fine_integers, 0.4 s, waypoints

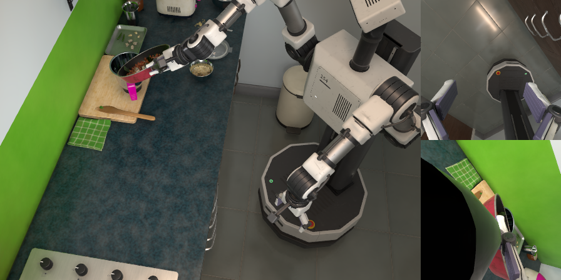R 641 -412 326, 55 -57 -61, -2 -74 67, 14. L 564 247 189, 0 0 -100, 0 -100 0, 96. Camera 1074 529 1384, -33 -45 -83, -81 58 0
64105,-41173,32627,23138,2499,6957,1386,56396,24741,18869,-31398,-1,35,9599

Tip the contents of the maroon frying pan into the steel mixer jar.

64300,-41973,33685,23541,2388,6835,50,56352,24769,18884,-31406,0,6,9600
